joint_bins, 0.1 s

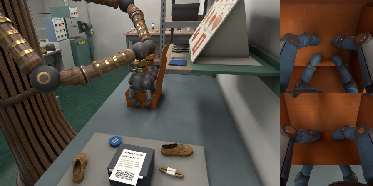R joints 13 32 -53 84 30 -99 89, 658 24 39, 0 9 -100, 70 -72 -7, 40, tips 0 -31 176, 31 -1 175, 0 29 176, -28 0 176. L joints 34 81 -123 89 79 -57 15, 667 178 21, 0 0 -100, -70 72 0, 45, tips 0 32 179, 33 -1 179, 0 -33 179, -32 -1 179. Torso joints 473. Base. Camera 855 -794 500, -22 87 -44, 97 23 -4

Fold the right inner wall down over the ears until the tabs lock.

127 129 128 127 127 128 129 29 128 129 128 126 129 128 128 127 128 130 128 128 128 128 128 128 128 128 128 63 128 128 128 128 128 128 128 128 127 128 128 128 128 128 128 128
